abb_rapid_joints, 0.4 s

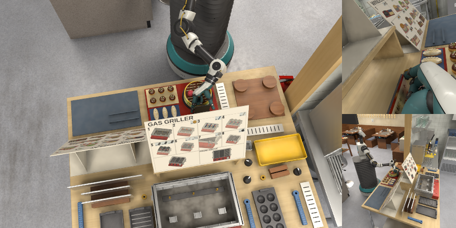R joints 17 54 69 -11 -75 152, 410 -788 101, 54 -63 -55, -76 -65 0, 66, tips 15 -8 124, 15 102 125, 6 44 73, -10 42 63, -21 39 58. Torso joints 285. Base. Camera 619 -1365 1538, -21 30 -93, 85 53 -2
MoveAbsJ [16.6,53.9,68.9,-11.2,-75.5,152.3], vmax, fine, tool0;
g_MoveTo 66.3;
Set_thumb [14.8,-8.4,124.2];
Set_index [14.8,102.2,124.8];
Set_middle [6.2,43.6,73.2];
Set_ring [-9.7,41.5,62.7];
Set_little [-21.3,38.6,58.5];
Set_torso [284.8];
Set_base [0.0,0.0,0.0];

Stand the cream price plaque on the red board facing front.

MoveAbsJ [4.2,62.3,83.6,-2.1,-84.4,160.0], vmax, fine, tool0;
g_MoveTo 71.5;
Set_thumb [14.8,-12.4,123.2];
Set_index [14.8,105.7,123.9];
Set_middle [6.2,43.6,74.4];
Set_ring [-9.7,41.5,64.6];
Set_little [-21.1,38.8,58.8];
Set_base [0.1,0.0,0.0];
